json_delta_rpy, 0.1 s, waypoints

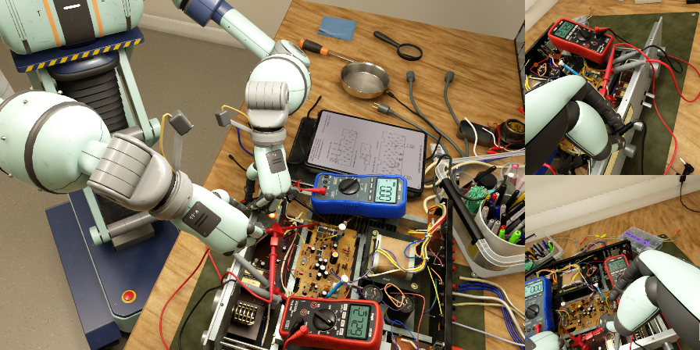R 714 93 313, -32 59 -74, 94 28 -19, 12, tips 15 28 124, 15 65 125, 6 43 74, -10 40 66. L 584 178 148, -20 -21 -96, -98 -1 21, 4, tips 16 -31 123, 25 -48 125, 6 -51 124, -10 -44 56. Camera 1066 -112 879, -55 35 -75, 49 87 5

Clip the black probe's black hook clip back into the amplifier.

{"right": {"position": {"x": 0.1, "y": 0.0, "z": -0.3}, "grip": 0.11, "thumb": {"thumb_x": 0.1, "thumb_y": -0.2, "thumb_z": 0.0}, "index": {"index_x": 0.1, "index_y": -0.2, "index_z": 0.0}, "middle": {"middle_x": -0.1, "middle_y": -0.3, "middle_z": -0.2}, "ring": {"ring_x": 0.0, "ring_y": 0.0, "ring_z": 0.1}}, "left": {"position": {"x": -0.5, "y": 2.7, "z": -0.2}, "rotation": {"roll": -0.2, "pitch": 1.1, "yaw": -0.5}, "grip": 0.00, "thumb": {"thumb_x": 5.0, "thumb_y": -26.2, "thumb_z": -10.1}, "index": {"index_x": -6.5, "index_y": 15.1, "index_z": -7.8}, "middle": {"middle_x": -1.1, "middle_y": 11.4, "middle_z": -7.0}, "ring": {"ring_x": 0.0, "ring_y": 0.0, "ring_z": 0.1}}}
